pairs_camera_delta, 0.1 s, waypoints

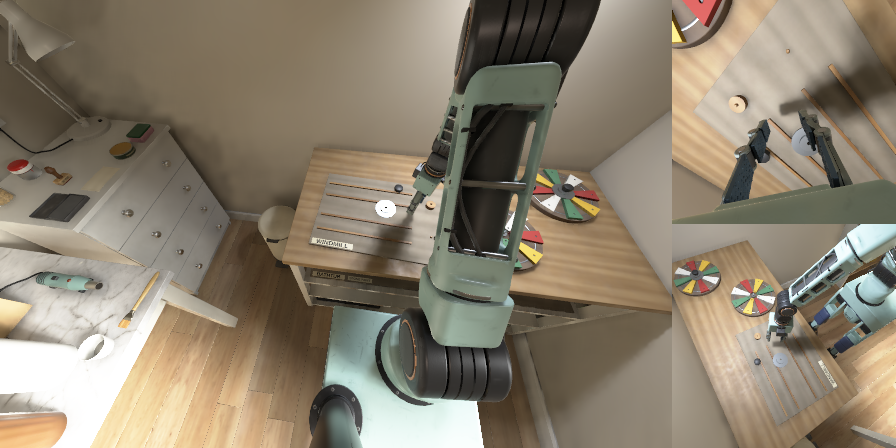R 286 -72 800, 1 46 89, -63 69 -35, 53. Base. Camera 1507, 0 -54 -84

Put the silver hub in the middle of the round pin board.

position x=-71 y=-21 z=+22 rotation rx=-0.1 ry=-0.1 rz=+0.8 | base forward=+0 left=+0 turn_left=+0.0
